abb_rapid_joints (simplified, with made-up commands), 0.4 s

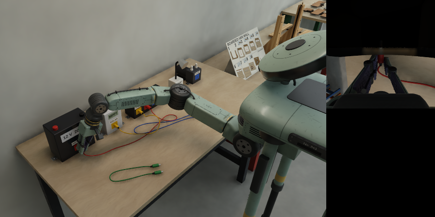R joints -2 102 -86 68 94 -75 74, 783 452 873, 22 33 -92, -1 -94 -35, 16. Torso joints 551. Base. Camera -128 876 1767, 56 -58 -59, -72 -69 -1
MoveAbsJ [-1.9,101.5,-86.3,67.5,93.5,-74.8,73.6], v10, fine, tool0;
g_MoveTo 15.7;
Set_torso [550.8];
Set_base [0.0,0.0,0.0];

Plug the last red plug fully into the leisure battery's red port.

MoveAbsJ [-2.6,101.4,-87.0,65.2,91.0,-73.4,73.0], v50, fine, tool0;
g_MoveTo 0.0;
Set_base [-0.1,-0.1,0.0];
